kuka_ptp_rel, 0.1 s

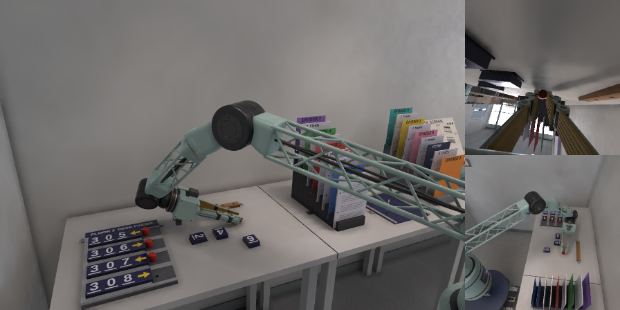R joints -22 72 62 -41 102 -31, 834 86 27, -38 -84 -40, 91 -41 0, 22. Torso joints 16. Base. Camera -17 749 639, 75 -58 -31, -61 -79 0

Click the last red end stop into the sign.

PTP_REL {A1 0.02, A2 -0.76, A3 0.21, A4 -0.09, A5 0.41, A6 -0.39}
GRIP(0.0)
